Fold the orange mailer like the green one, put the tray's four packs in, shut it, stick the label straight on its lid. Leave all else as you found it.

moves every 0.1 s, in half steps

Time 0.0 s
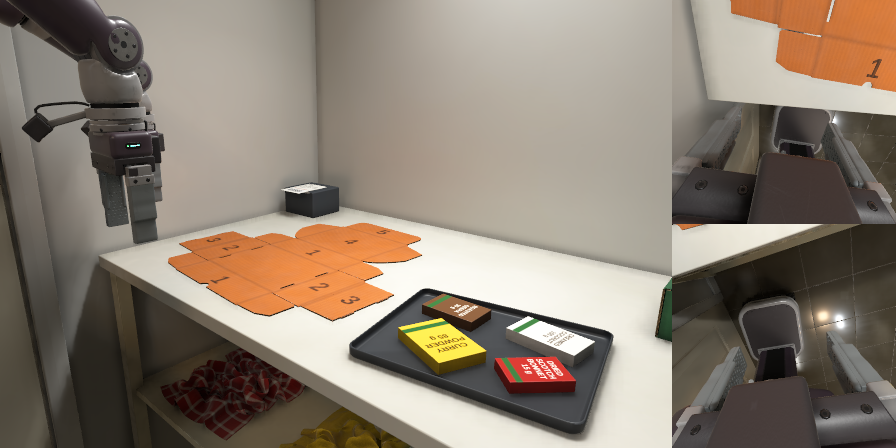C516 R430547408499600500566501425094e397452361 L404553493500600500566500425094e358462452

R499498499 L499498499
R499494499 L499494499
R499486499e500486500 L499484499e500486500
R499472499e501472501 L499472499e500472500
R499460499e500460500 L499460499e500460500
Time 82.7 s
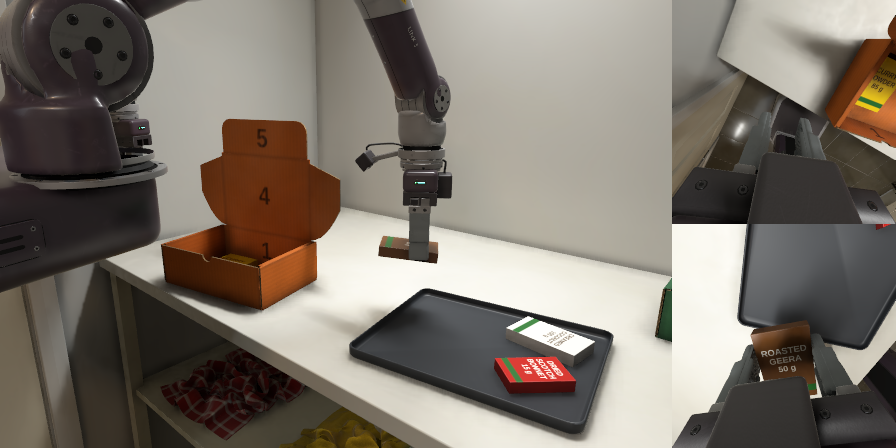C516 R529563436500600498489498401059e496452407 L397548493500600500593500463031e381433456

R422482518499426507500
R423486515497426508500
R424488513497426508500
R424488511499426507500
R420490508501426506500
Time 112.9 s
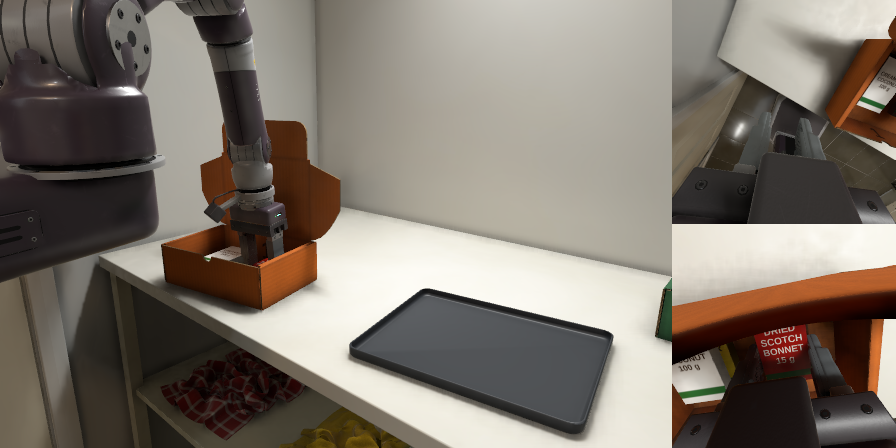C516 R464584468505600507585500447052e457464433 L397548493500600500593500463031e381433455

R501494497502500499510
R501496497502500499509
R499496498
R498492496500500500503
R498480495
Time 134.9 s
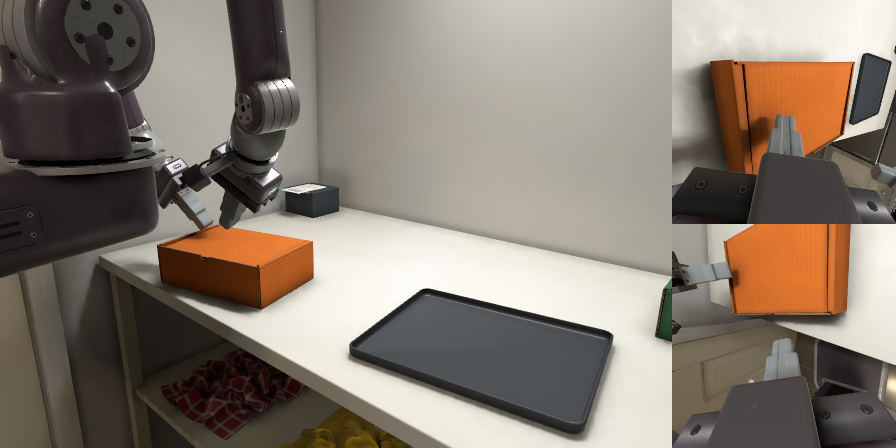C516 R458551435464578551577556469000e469439394 L436565486564574481556438446000e387460469

R536490482 L493472503
R517494490 L496484502
hold
hold
hold
hold
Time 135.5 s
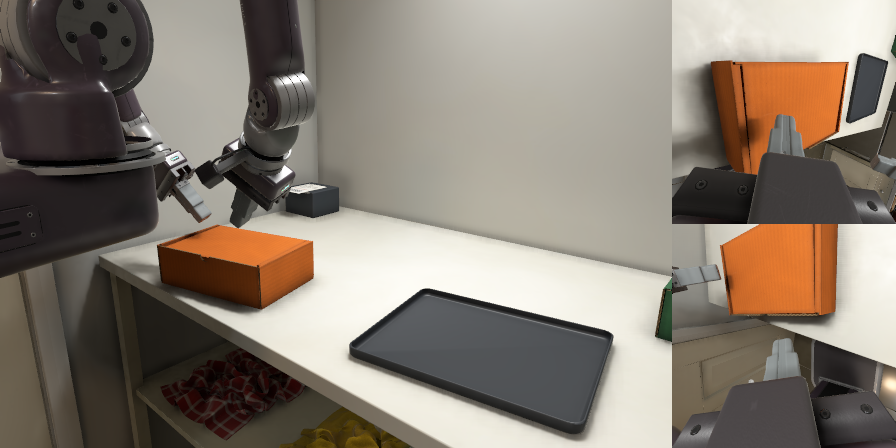C516 R461550433464578550577555469000e472437392 L436562486564574481556438446000e386457468

B500501499
B503504490
B507511472
B511518455
B513522445
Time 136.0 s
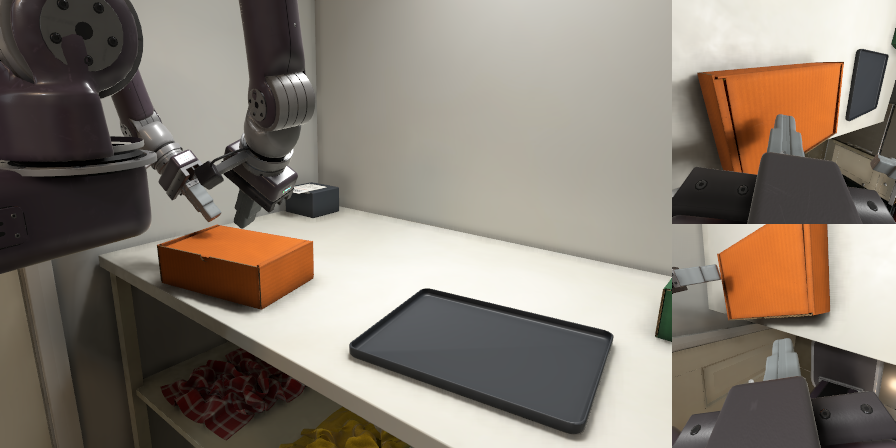C516 R464550432467578553575556464000e471437390 L442562487562575476552438441000e391457473

B514523443
B512520452
B508514467
B504506485
hold
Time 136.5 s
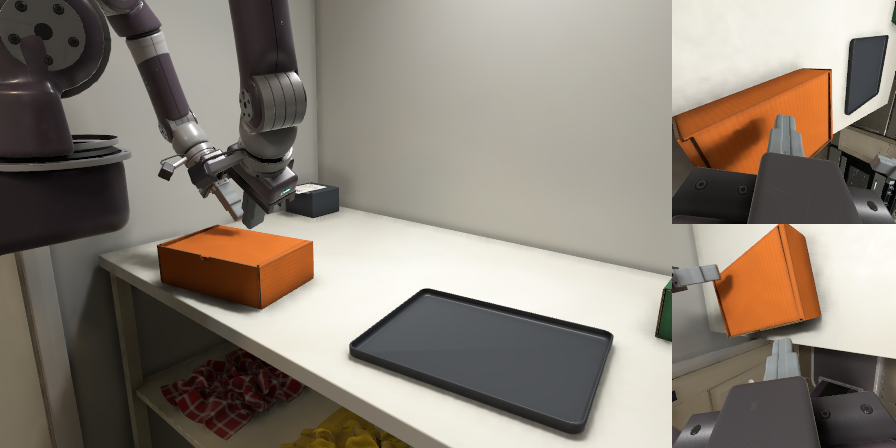C516 R467550432476579557569555453000e468437388 L453562489558574467543437435000e401457482

hold
hold
hold
hold
hold
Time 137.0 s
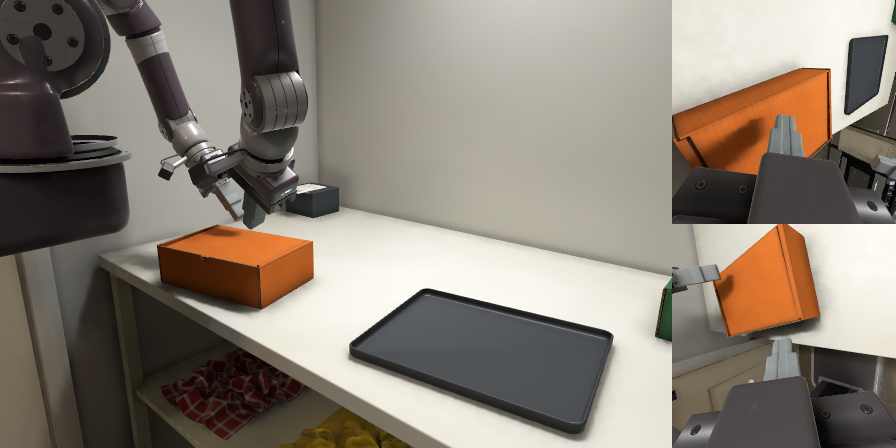C516 R467550431476578557569555453000e468437388 L453562489558574467543438435000e401457482

L499498498
hold
hold
R500496503500496497500 L506490511514508502500
R500492507501490494500 L510482523526516505532
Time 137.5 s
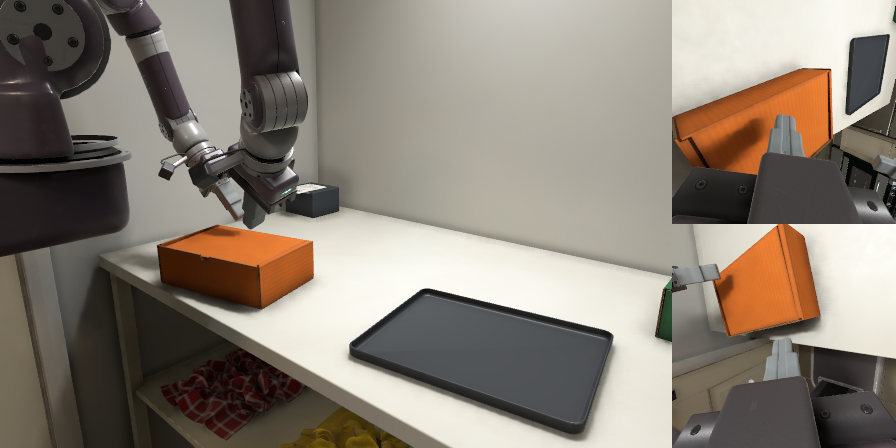C516 R467550432476579557570555454000e468437388 L454561490557576469542440431000e401456481

R505488514503480490500 L514476532535520506500
R507484520503472488500 L515476536538520507500
R509480526505466484500 L517472542543522507500
R511476532505462481500 L516472548546524508500
R511476532504460479500 L517470555549524508500
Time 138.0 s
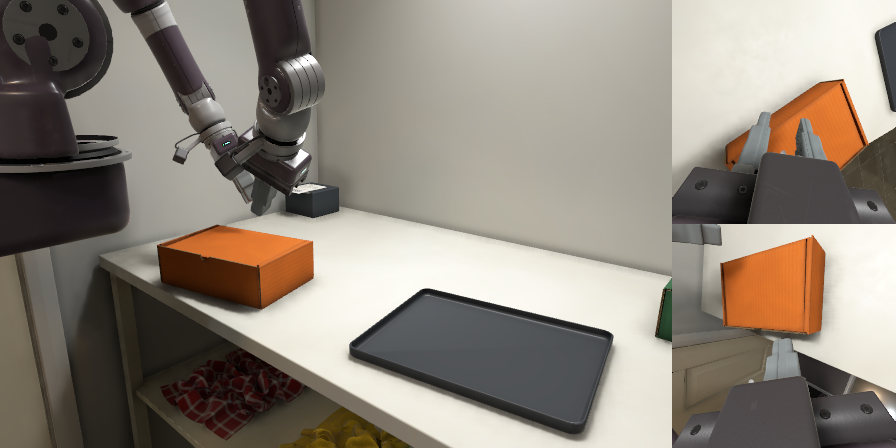C516 R469546437472580553584548473000e467435391 L458556499548587486530469410032e404448475

R511476532504458479500 L518470559550522507500
R511476532505458481500 L517468565553520507500
R511476532505458481500 L515470566553520507500
R513476530504458479500 L514470572553520507500
R513476530504460479500 L512470576553518507500
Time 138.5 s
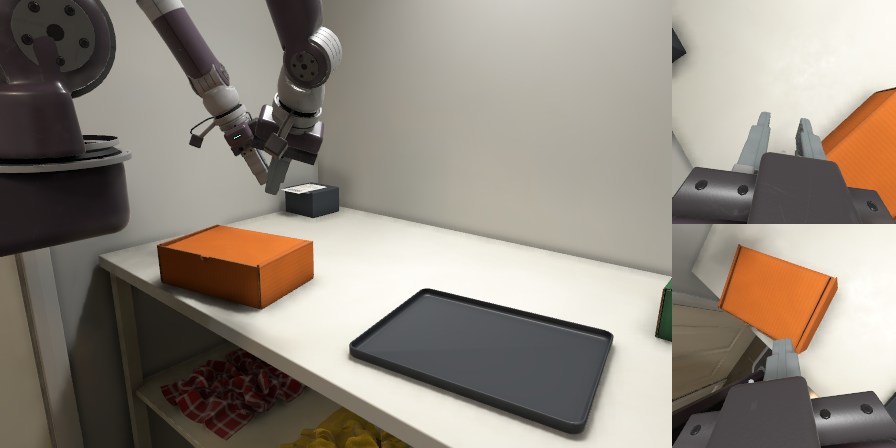C516 R473540447468584543595529515000e466432396 L463547518542588522509521403032e406445472

R514476532505460481500 L509470578553516507500
R513476530505458481500 L508474580552516506500
R513476530505458481500 L506478581550514507500
R514476532506460478500 L503478583549512505500
R514476532506460478500 L501480584548512504500
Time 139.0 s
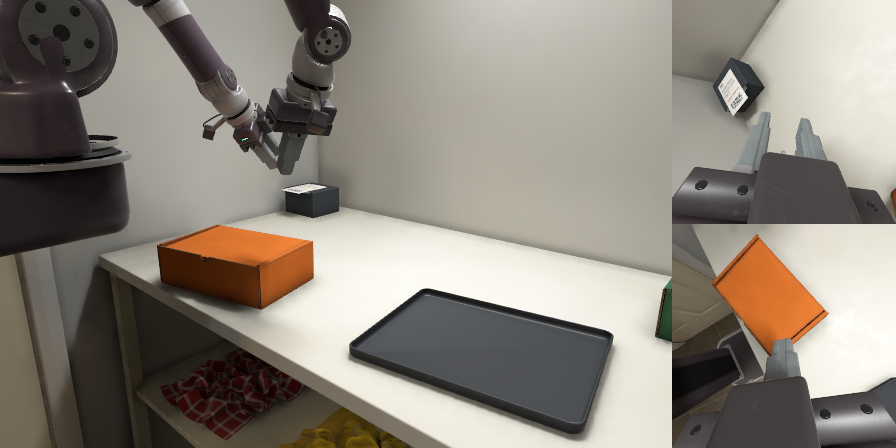C516 R477533456468588535585510551000e465431400 L466540540543572555493563423032e407449473

R513476530505458481500 L497482582547512502500
R514476532505458481500e501502512 L494486582545510503500e493556520
R514478532505460481500e501500522 L493488580544508502500
R513478528504464482500e500500520 L492490576540506500500
R511480524504470485500e501502517 L493488573539506498500
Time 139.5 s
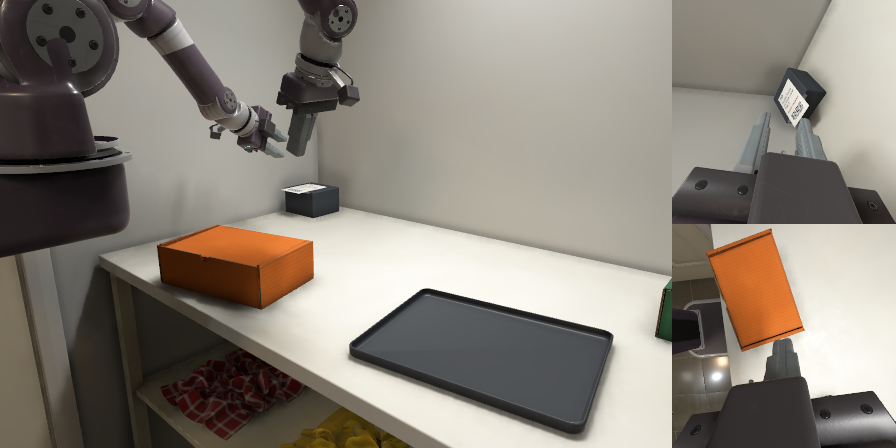C516 R481527465473592528560494579000e464431405 L466536562548546575486588455032e405462479

R506488515503478490500e499506508 L490494566536506498500e499536521
R504490509502486493500 L489494561533506497500
Re501500504 L488496557530504497500e491566527
L489498548526502498500
L491500527516502498500
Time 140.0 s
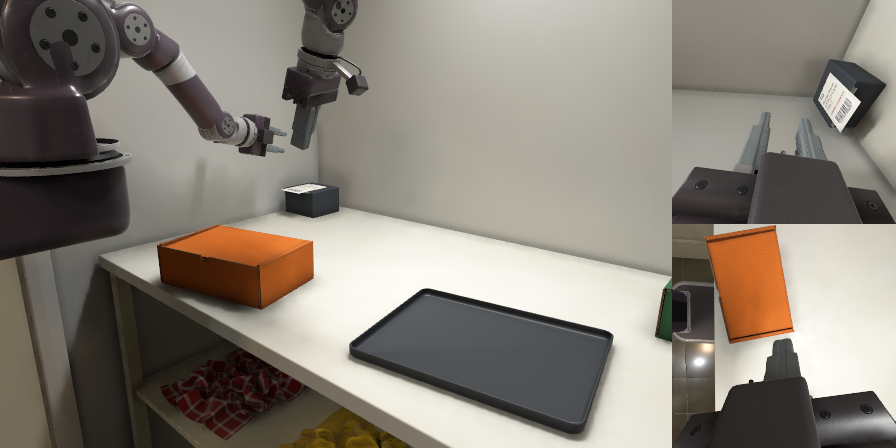C516 R483526467475593526550490586000e464432406 L464535578552523582485597482032e404476487

hold
hold
L498498497
hold
hold
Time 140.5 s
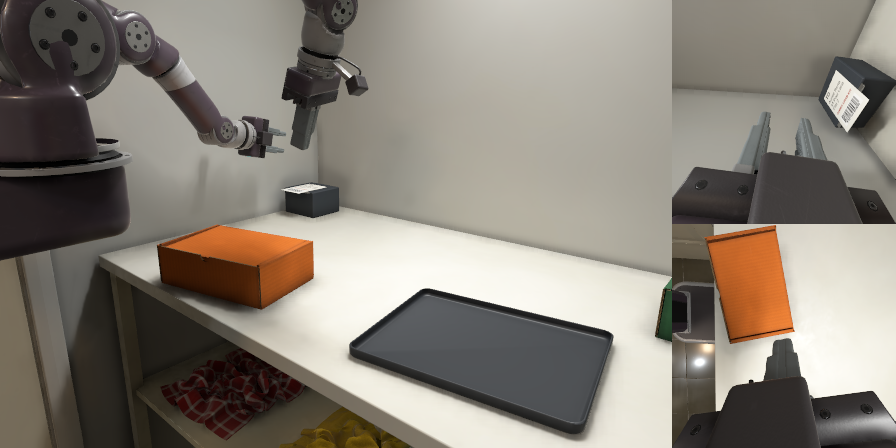C516 R483526467475593526551490586000e464432406 L463535580552520583486598485032e403478487

R500502500 L499502498
R499512498e500518500 L499512498
R499526498 L499528498
R500540497e501540502 L498542497e502542503
R500548497e501548502 L499546498e501548502
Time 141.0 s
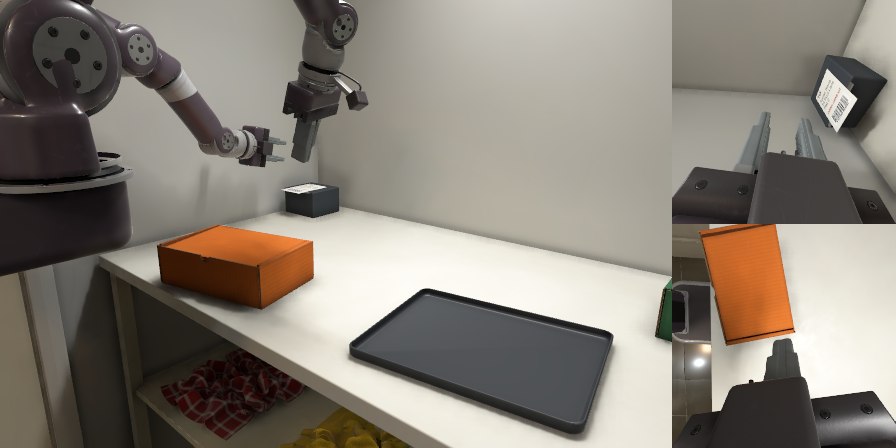C516 R483533467475593526551490586000e465437407 L463542580552520583486598485032e404483488

R498548497e500552500 L499548496e502552499
R499544498e500548500 L500540497e502548499
R500542497e501548502 L499540498e501546502
R500544497e501546502 L499542498e501548502
R499540498e501544502 L499540498e501546502
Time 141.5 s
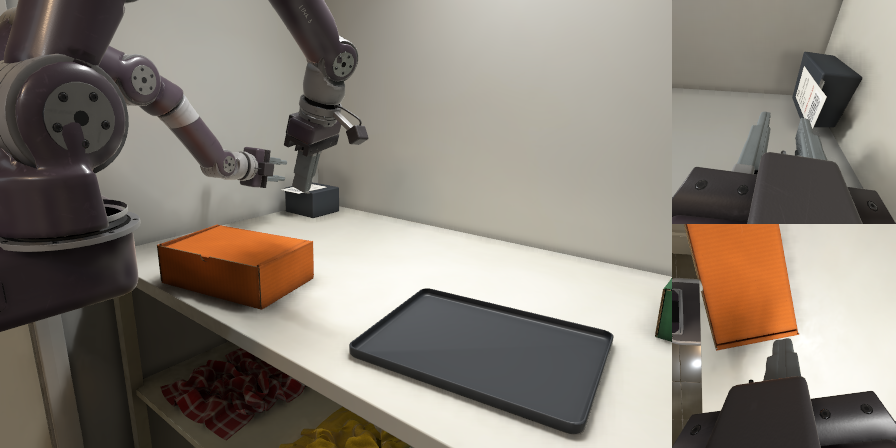C516 R483545467475593526551490586000e465450406 L463555580552520583486598485032e404496488

R499540498e500544500 L500540497e501544502
R499540498e500546500 L499540498e501546502
R499536498e499544498 L499534498e500542500
R499524498e499532498 L499522498e499530498
hold
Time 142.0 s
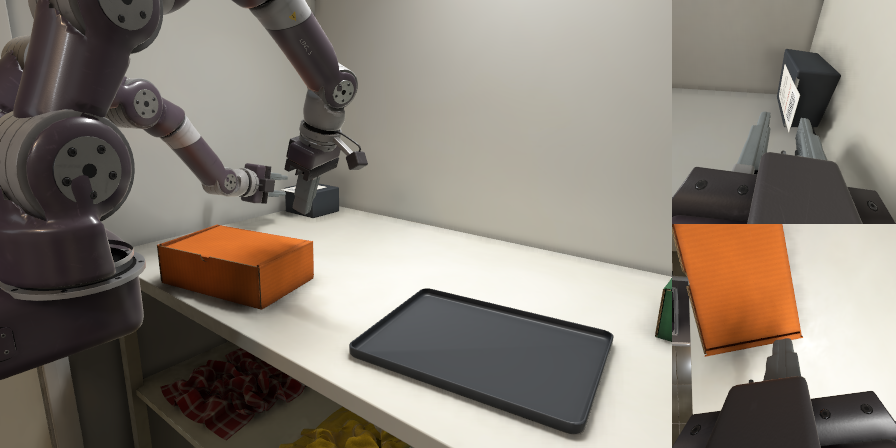C516 R483554467475593526551490586000e464461406 L463564580552520583486598485032e403506487

hold
hold
hold
hold
L504504505
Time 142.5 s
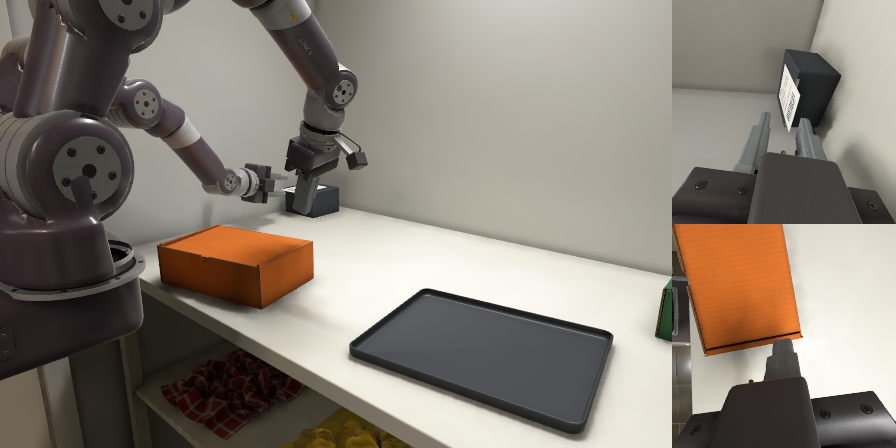C516 R483554467475593526551490586000e464461406 L463564580552520583486598485032e403507487

L508510514
L516518528501500502500
L522522536
L523520537
L521512534500498500495
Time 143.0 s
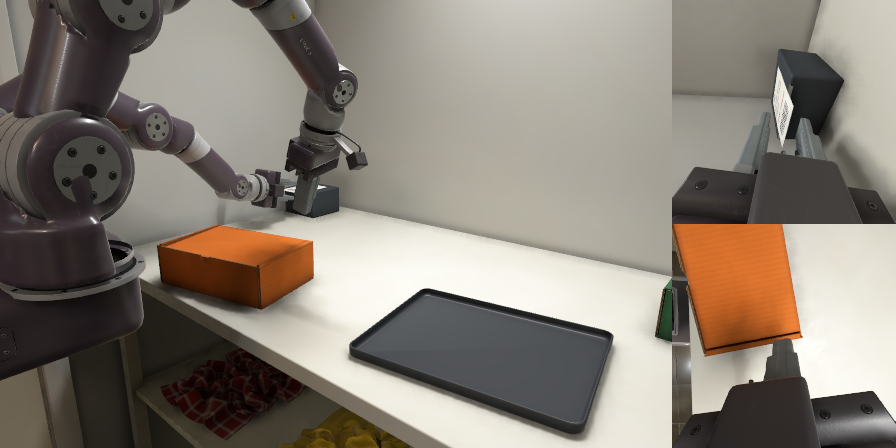C516 R483554468475593526551490586000e464461406 L469569589552521583485598485032e406517492

L517506525
L512504516500500500497
L506500508
L501498502500500500476
L499496498
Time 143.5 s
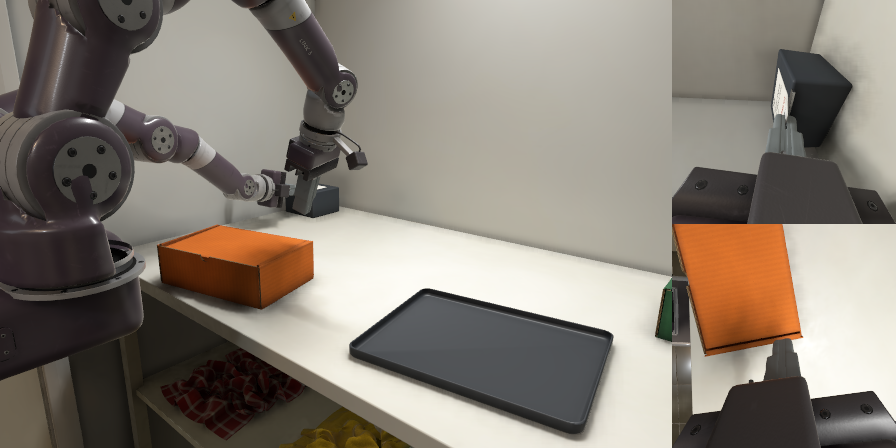C516 R483554467475593526551490586000e464461406 L471570592552520583486598485000e407523493

hold
hold
hold
hold
L494492489
L491478482
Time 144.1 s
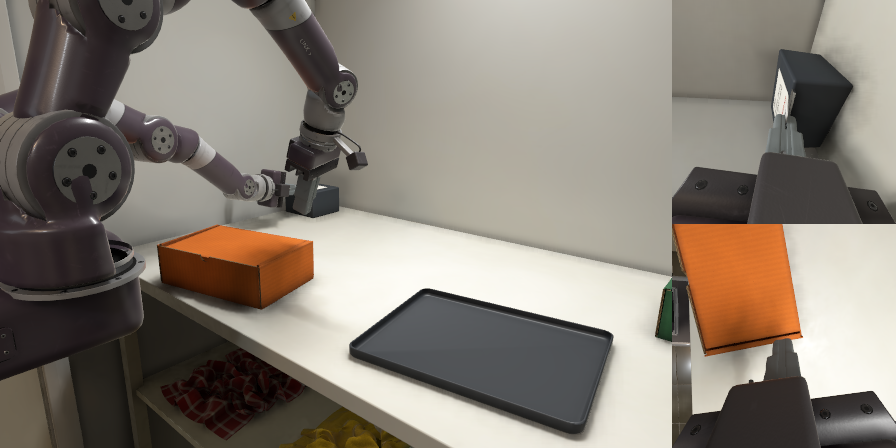C516 R483555468474593526551490586000e464461406 L471569592552520583486598485000e407523493

L485448471501502502500
L484422459
R499498496 L491418439498498501500
L497428414495494504500
L502450393495492504500
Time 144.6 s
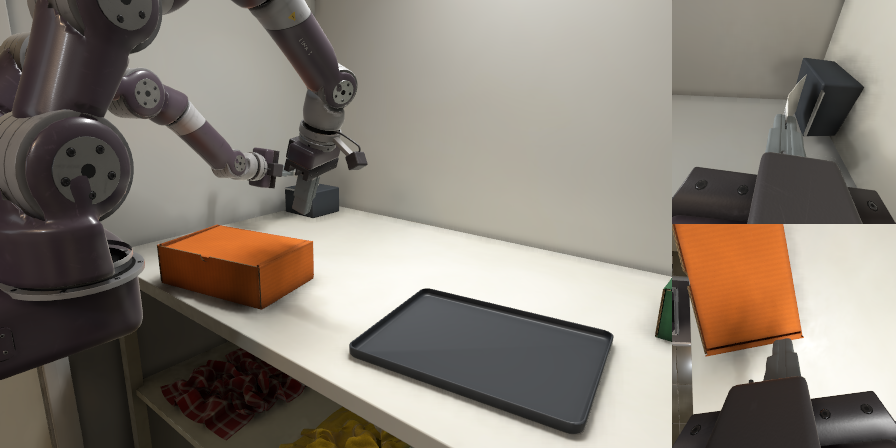C516 R482554467474593526551490586000e464461406 L468553579551522583485597483000e406499485

L502468380495492504500
L502478378495492506500
L501482376495490506500
L496488375494490505500
L489492373495492504500
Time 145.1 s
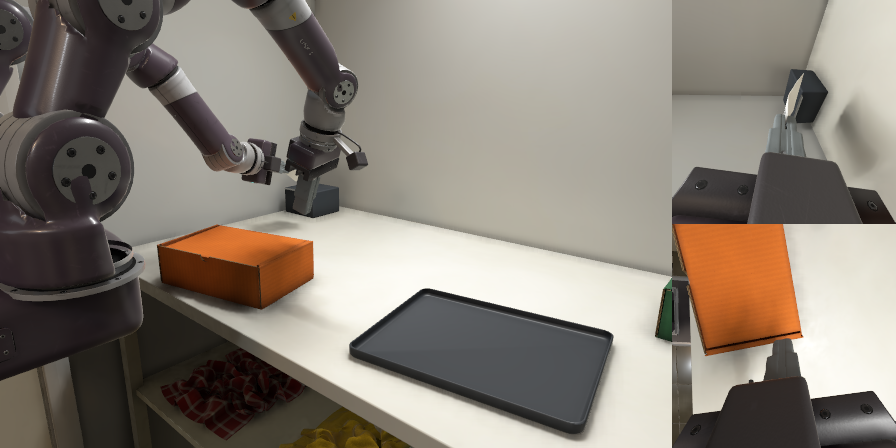C516 R483554467474593526551490586000e464461406 L469547546543528586483596477000e407481465

L484494376495492504500
L478498376496492505500
L476502375498494504500
L473504375497494502500e489480433
L471504376497494502500
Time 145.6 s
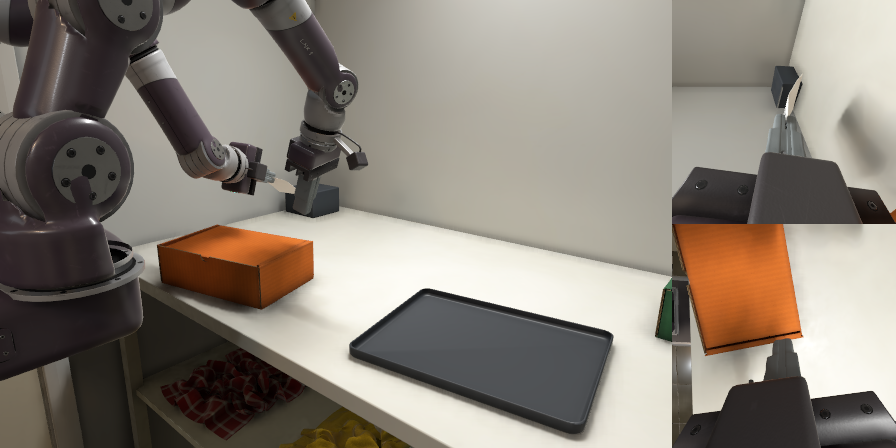C516 R483554467474593526551490586000e464461406 L463547513537532587482594473000e405472447

L471504376497494502500
L471504379497494502500
L473504382498494504500
L475502394498494504500
L478502411497494502500
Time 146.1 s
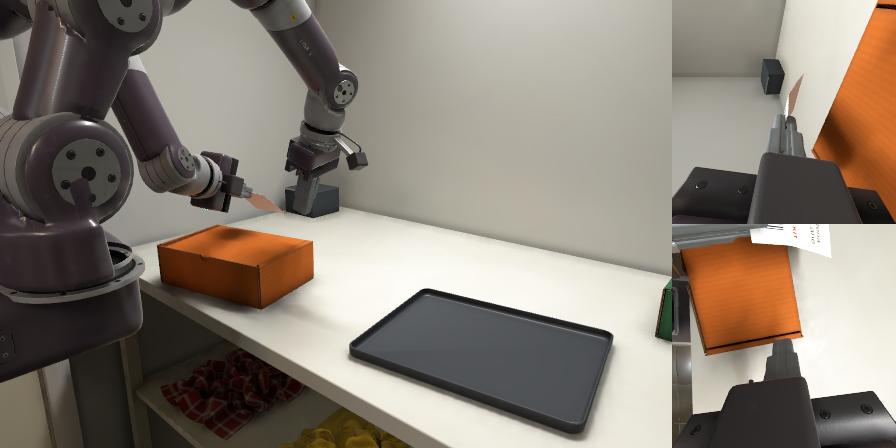C516 R483554467474593526551490586000e464461406 L456549481532535588481593469000e404468430

L483502435
L490502460
L495500481
hold
hold
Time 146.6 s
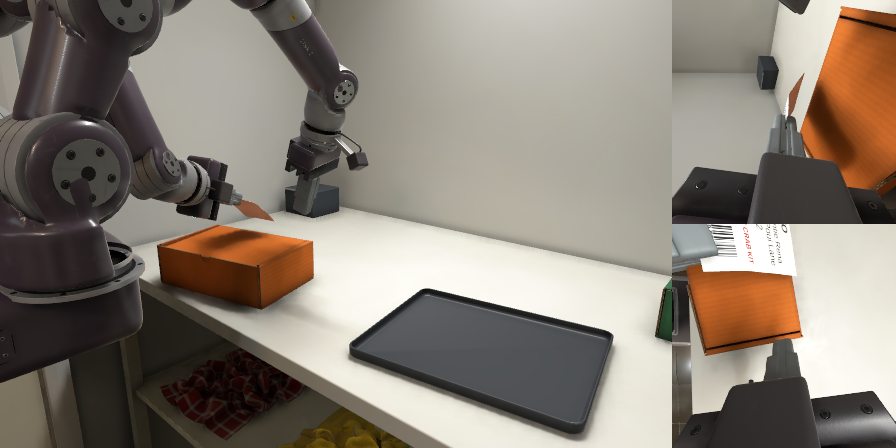C516 R483554467474593526551490586000e464461406 L454549471530537588481593468000e404468425

hold
R490502503 L496504495498500501500
R478508511501500502500 L494510492495498504500
R466514518504498505500 L490518487494498505500
R455516524506498505500 L489522486491498504500
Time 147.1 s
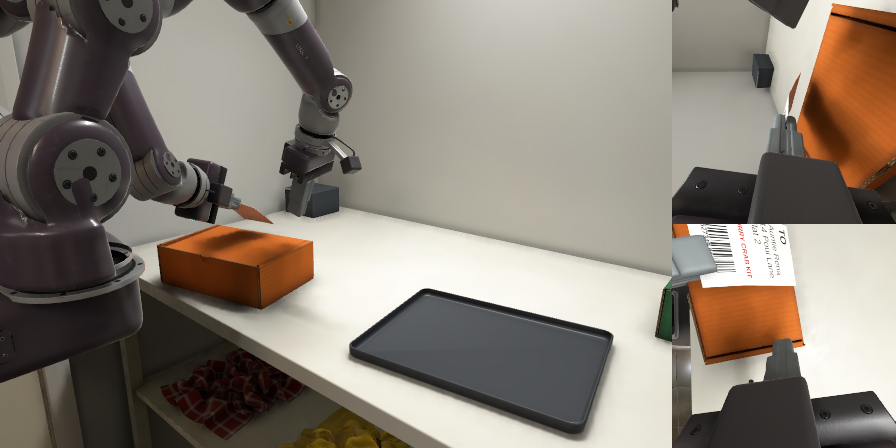C516 R479556469473592527550490586000e463462408 L453552470529540587479591465000e404468424

R449518526506500505500 L488526484488498507500
R448516527504500505500e492504509 L488526481486500508500e494500499
R451512527504498505500 L488526481484500509500e493498500
R449510529504498505500 L489526483481500512500
R449514529504500505500 L489526486480500513500
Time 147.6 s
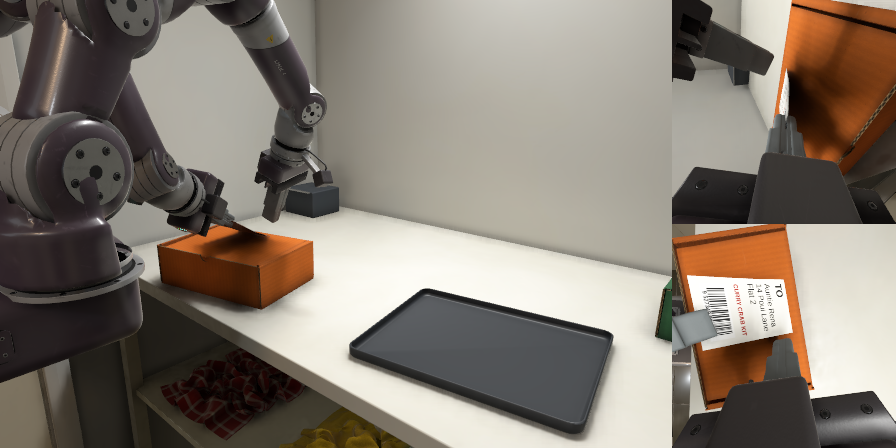C516 R467560476469590530550489586000e459464412 L451558466525551582473585455000e404468424

R452520526505500506500 L490522487480500510500
R457522523505500506500 L493518490483500508500
R465522519505498506500 L494514492488500507500
R477522513 L495508494492500506500
R488520504
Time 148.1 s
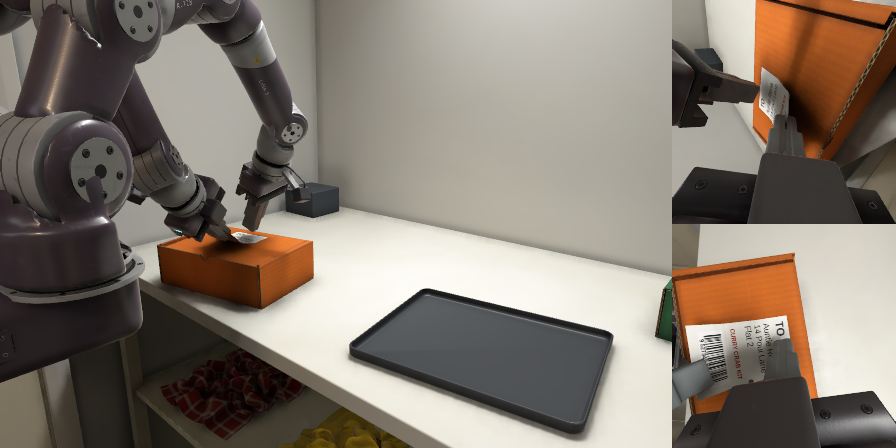C516 R456567483464588532550489586000e457469417 L449564463520565573466574443000e404466425

R494514502
R496512501
hold
hold
R499506498
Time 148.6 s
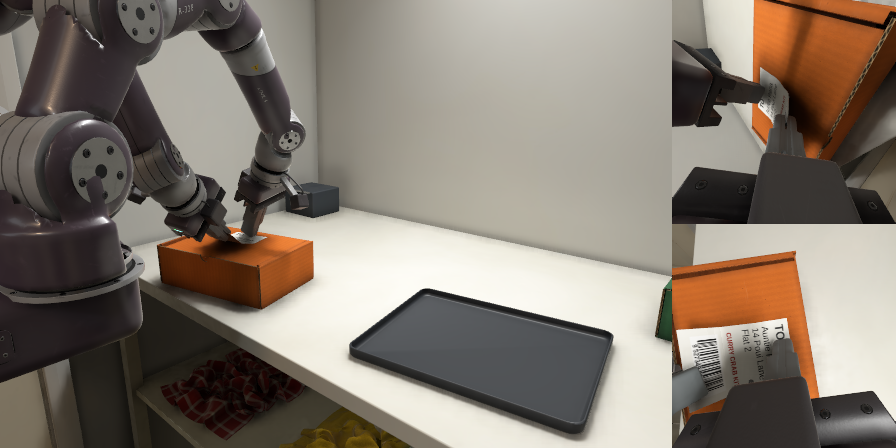C516 R455569483464587533550488586000e457471418 L449564463520566573465574443000e404466426

R499510498
hold
hold
hold
L499498498500498500510
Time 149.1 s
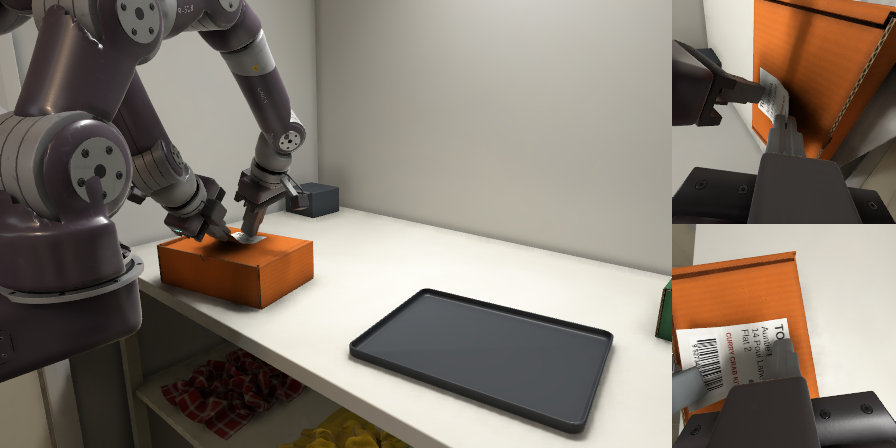C516 R455569483464587533550488586000e457471419 L449564463520565573466574443005e404466426

L500498500499498498508
L500498500499500498503
L499496498
L498494494498500501508
L493486488495500504500
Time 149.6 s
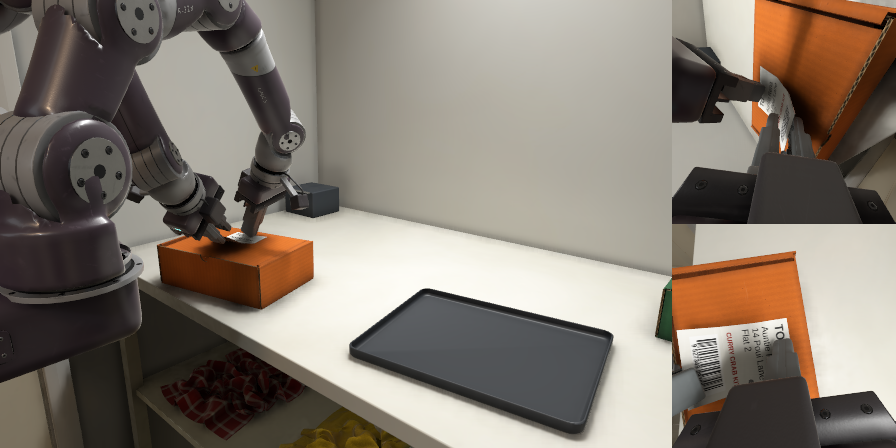C516 R455569483464587533550488586000e457471419 L449563462519566572466574441014e403465425

R499508498 L484478485491500504500
R498498497e500506503 L460472503486500508500e464454515
R496488491 L437470530483498511500
R490480477 L424468558488498507500
R486478465 L417468576495500504500
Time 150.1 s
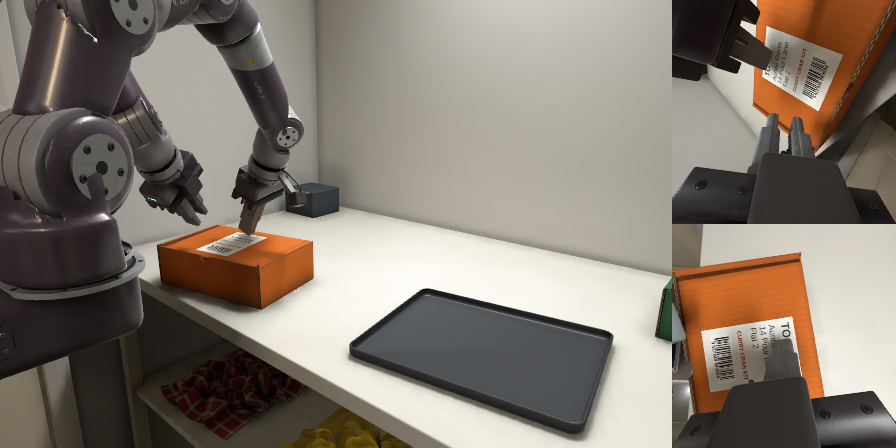C516 R454567480464587533550488586000e456469416 L435556470516575564462564434014e391454431

R482486466 L421470588
R482500473 L435474590
R488508481 L451480575
R492510489 L467486555501498502500
R492514493 L482492529
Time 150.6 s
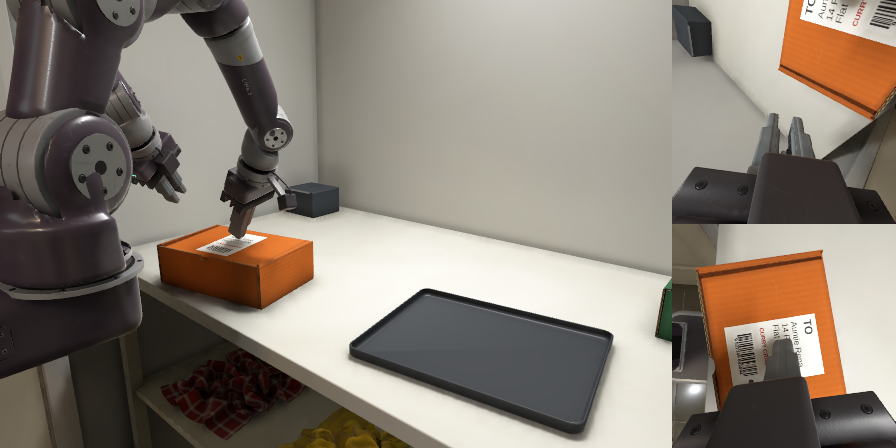C516 R451568475464587533550488586000e454466413 L422550489515576564461564433014e379448436

R495516496 L493496510
R497514500
R497508500
R497508500
R499506498
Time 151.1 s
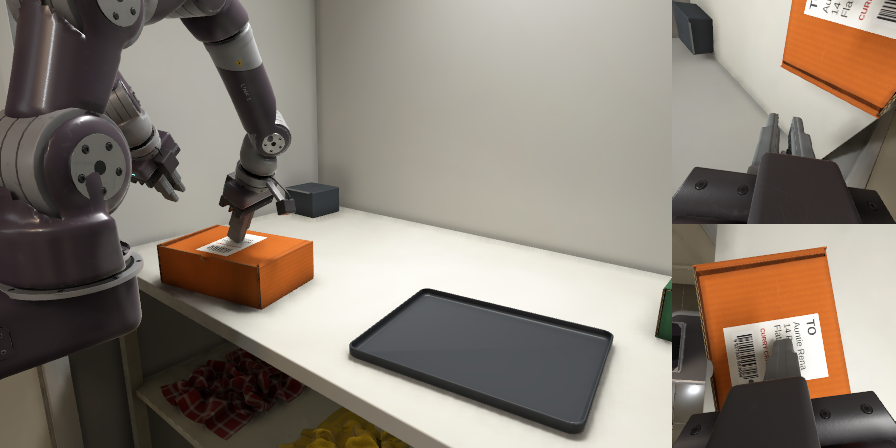C516 R450570475464587533550488586000e454467414 L421550489515575564461564434014e379448437

R499498498
R498490491
R487482472 L499498498
R477482457
R477496460
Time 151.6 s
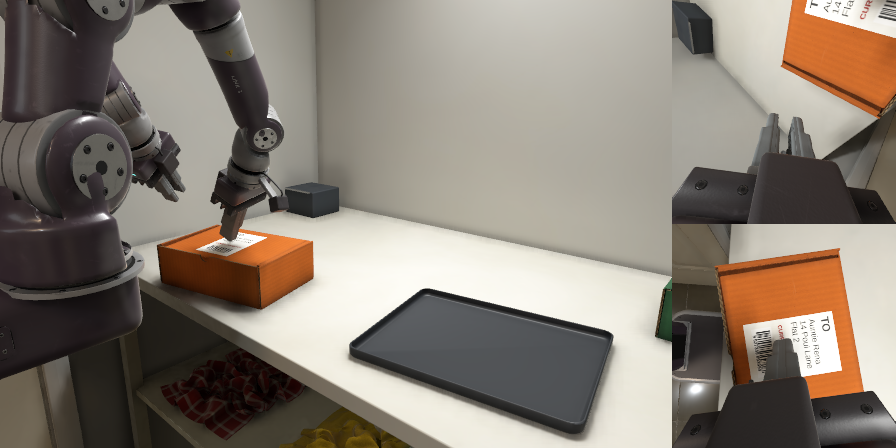C516 R447567469464587533550488586000e452464409 L421550490515575564461564434014e379448437

R483512475
R490520490
R495518496
hold
hold
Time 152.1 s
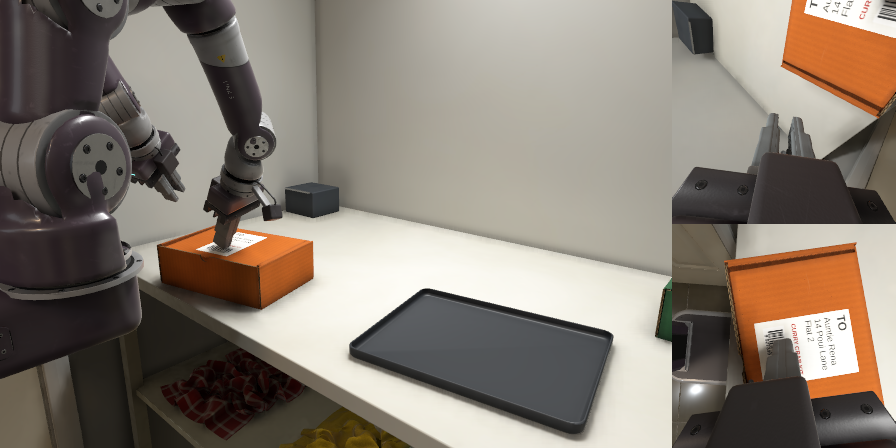C516 R446570467464587533550488586000e451465409 L421550490515575564461564434014e379448437

hold
R499500496
R504486495
R511468492499502498500 L500496500
R535450481496502495500 L498492504
R559444465494500492513 L496488511500500500509
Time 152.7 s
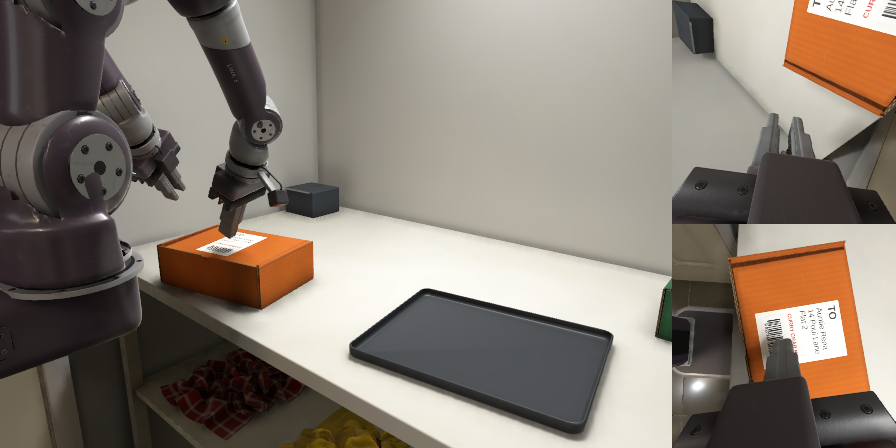C516 R451563464467589532550488586000e451461405 L421549491515575564461564434014e379448437

R583440454493500490500 L495486516
R595442450493502490526 L493484520500500500514
R592446453493502490500 L495484519
R576454458493500490513 L494486515502500499509
R554466469494500492500 L496488511
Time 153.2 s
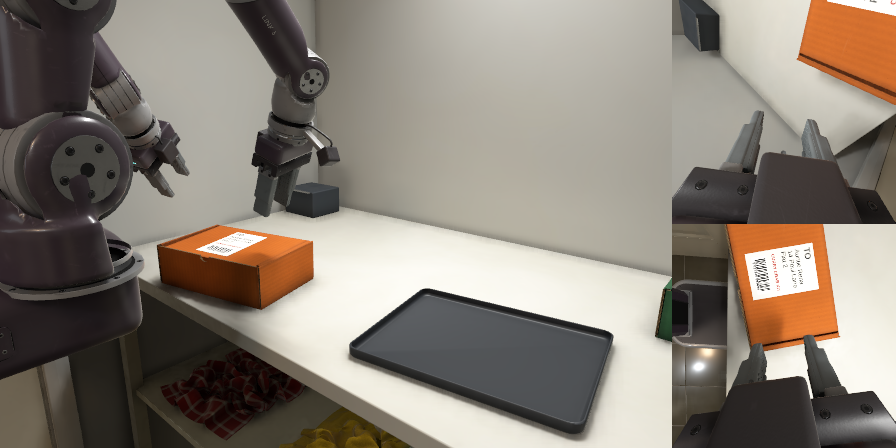C516 R473549453474592528550489586045e455453394 L420546496515575564461564434046e376446437

R531480481496500495505 L496492505500500500504
R516490491
R506496498499500498500
hold
hold
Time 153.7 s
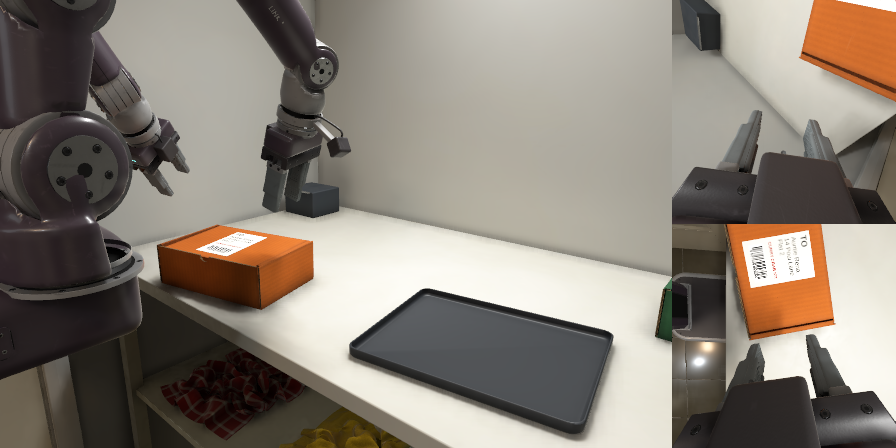C516 R476547451475593526550489586050e456452393 L420545496515575564461564434050e376446437

hold
hold
hold
hold
hold
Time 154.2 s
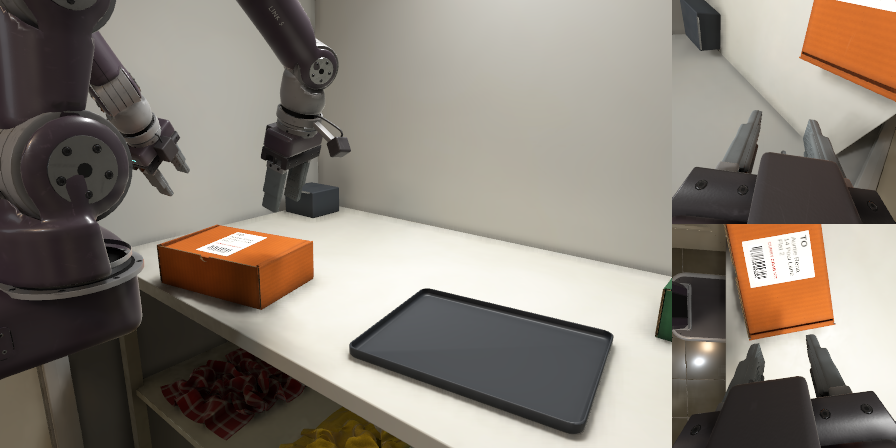C516 R476547451475593526550489586050e456452393 L420545496515575564461564434050e376446437

hold
hold
hold
hold
hold
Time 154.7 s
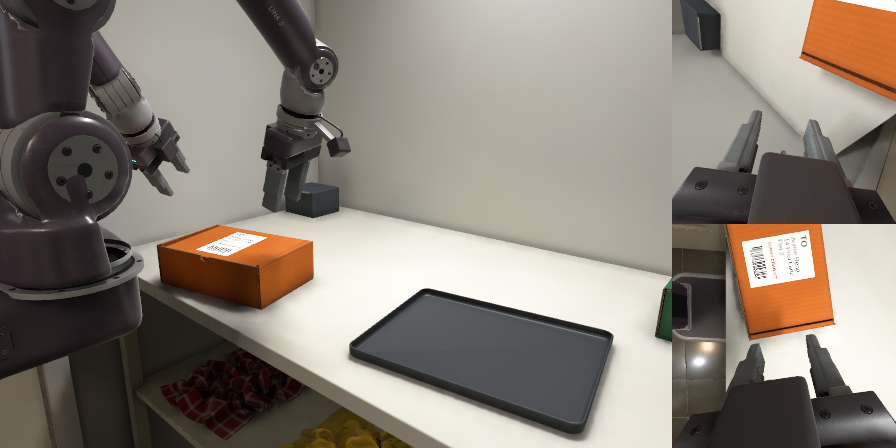C516 R476547451475593526550489586050e456452393 L420545496515575564461564434050e376446437

done
